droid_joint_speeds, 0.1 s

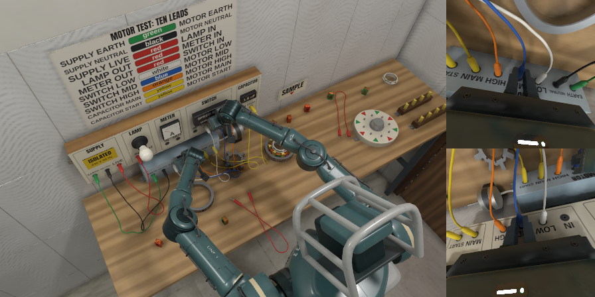R joints 100 -11 -102 21 91 -71 34, 705 -13 195, 47 -1 -89, 0 100 -1, 11. L joints 98 18 -120 60 89 -51 48, 684 152 61, 47 1 -88, -1 100 1, 12. Torso joints 366. Base. Camera -56 378 1288, 49 -27 -83, -48 -87 -1

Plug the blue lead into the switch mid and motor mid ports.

[-0.15, -0.29, 0.04, -0.60, 0.11, -0.29, -0.39, 1.00, 0.03, 0.07, -0.05, 0.21, -0.07, -0.03, 0.17, 1.00, 0.001, -0.003, -0.001, 0.00]
